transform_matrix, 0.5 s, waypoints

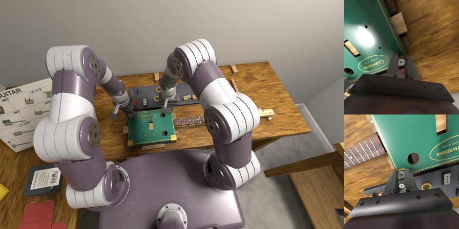R 429 -50 70, 0 -1 -100, 16 99 -1, 21. L 425 169 70, 0 -1 -100, 56 83 -1, 21. Base. Camera 6 -8 788, 47 -7 -88, -14 -99 0
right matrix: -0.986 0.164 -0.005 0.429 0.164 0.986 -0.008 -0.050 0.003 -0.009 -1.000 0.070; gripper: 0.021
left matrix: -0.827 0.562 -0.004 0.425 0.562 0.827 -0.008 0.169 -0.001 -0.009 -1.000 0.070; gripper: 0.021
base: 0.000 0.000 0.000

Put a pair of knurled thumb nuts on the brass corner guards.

right matrix: -0.186 0.982 -0.001 0.430 0.982 0.186 -0.009 -0.050 -0.009 -0.003 -1.000 0.068; gripper: 0.000
left matrix: 0.233 0.973 -0.005 0.431 0.973 -0.233 -0.001 0.171 -0.002 -0.004 -1.000 0.069; gripper: 0.000
